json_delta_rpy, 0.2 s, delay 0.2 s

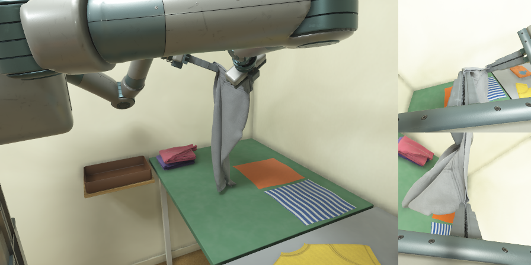R 713 -35 1244, 59 55 -59, 78 -19 60, 3. L 654 82 1311, 87 -30 -38, -32 -95 1, 3. Base. Camera 62 -746 1414, 50 80 -33, 84 -54 -3

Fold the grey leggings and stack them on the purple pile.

{"right": {"position": {"x": 0.5, "y": -12.0, "z": 13.3}, "rotation": {"roll": -5.0, "pitch": -2.1, "yaw": 3.6}, "grip": 0.00}, "left": {"position": {"x": -9.4, "y": -11.7, "z": 5.0}, "rotation": {"roll": -0.1, "pitch": 0.0, "yaw": -0.5}, "grip": 0.00}}
